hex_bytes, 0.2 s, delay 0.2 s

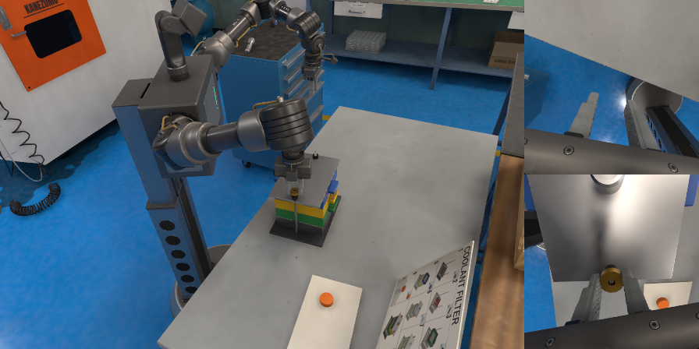R 29 816 884, 0 100 0, 98 0 -21, 27. L 148 763 1450, 0 100 0, -37 0 -93, 35. Base. Camera 1041, -6 64 77, 100 9 0

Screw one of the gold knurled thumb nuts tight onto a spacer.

7F38028018008009C3FEF800800800800800800AD6800800800
